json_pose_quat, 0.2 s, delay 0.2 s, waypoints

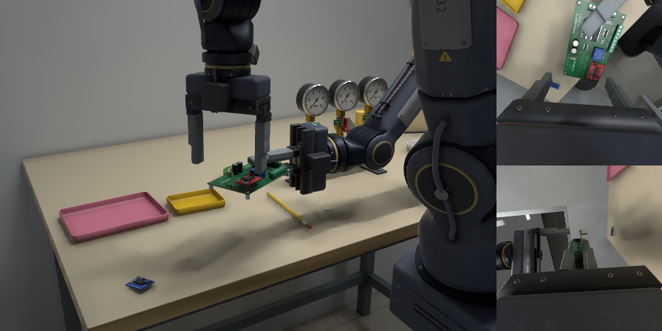R 341 337 127, 0 100 0, 0 0 -100, 11. L 297 404 163, -3 3 -100, -77 -63 0, 92. Camera -313 653 388, 86 -39 -34, -42 -91 -1
{"right": {"position": [0.341, 0.337, 0.127], "rotation": [0.705, -0.709, -0.001, 0.001], "gripper": 0.011}, "left": {"position": [0.297, 0.404, 0.163], "rotation": [0.008, -0.903, 0.428, 0.022], "gripper": 0.092}}

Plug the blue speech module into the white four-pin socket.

{"right": {"position": [0.342, 0.337, 0.127], "rotation": [0.706, -0.708, -0.001, 0.000], "gripper": 0.000}, "left": {"position": [0.291, 0.462, 0.163], "rotation": [0.018, -0.976, 0.187, 0.108]}}
